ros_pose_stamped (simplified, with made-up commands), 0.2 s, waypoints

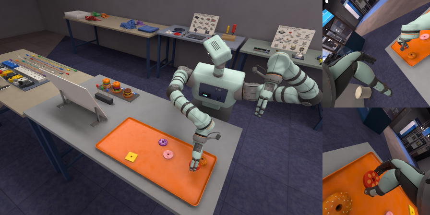R 691 68 66, 2 0 -100, 100 4 2, 50, tips 13 8 105, 18 71 105, 3 70 105. L 483 244 331, 0 0 -100, -100 0 0, 81, tips 13 10 103, 18 -89 104, 3 -90 105. Base. Camera 1229 124 782, -72 -33 -61, -45 89 4
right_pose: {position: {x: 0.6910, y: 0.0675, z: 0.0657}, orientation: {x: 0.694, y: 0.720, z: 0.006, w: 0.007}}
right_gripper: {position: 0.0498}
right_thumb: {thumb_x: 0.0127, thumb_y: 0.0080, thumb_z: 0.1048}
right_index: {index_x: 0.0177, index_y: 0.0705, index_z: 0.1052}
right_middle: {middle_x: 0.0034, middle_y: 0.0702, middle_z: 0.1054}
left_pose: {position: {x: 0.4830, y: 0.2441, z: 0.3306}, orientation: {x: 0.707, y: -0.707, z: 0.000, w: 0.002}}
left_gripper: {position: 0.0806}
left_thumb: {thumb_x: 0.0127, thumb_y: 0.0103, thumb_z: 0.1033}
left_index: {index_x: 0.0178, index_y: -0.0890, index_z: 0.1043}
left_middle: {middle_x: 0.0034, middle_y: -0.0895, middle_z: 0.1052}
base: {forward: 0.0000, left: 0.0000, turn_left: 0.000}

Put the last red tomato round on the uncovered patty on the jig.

right_pose: {position: {x: 0.6661, y: 0.0207, z: 0.0755}, orientation: {x: 0.735, y: 0.678, z: 0.004, w: 0.002}}
right_gripper: {position: 0.0349}
right_thumb: {thumb_x: 0.0133, thumb_y: 0.0116, thumb_z: 0.1047}
right_index: {index_x: 0.0176, index_y: 0.0677, index_z: 0.1052}
right_middle: {middle_x: 0.0034, middle_y: 0.0693, middle_z: 0.1053}
left_pose: {position: {x: 0.4831, y: 0.2436, z: 0.3306}, orientation: {x: 0.707, y: -0.707, z: -0.001, w: 0.001}}
